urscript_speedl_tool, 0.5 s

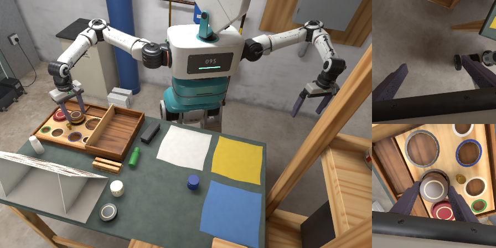R -480 840 821, 0 100 0, -66 0 -75, 67. L 629 746 815, 0 100 0, -97 0 -22, 128. Base. Camera 898, 5 73 69, 100 -7 0

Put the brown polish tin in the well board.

speedl(in_tool([0.003, 0.002, 0.019, 0.00, 0.00, 0.00]), a=5) # right
rq_move(132) # right
speedl(in_tool([0.000, 0.000, 0.000, 0.00, 0.00, 0.00]), a=5) # left
rq_move(0) # left
set_base([0.000, 0.000, 0.000])
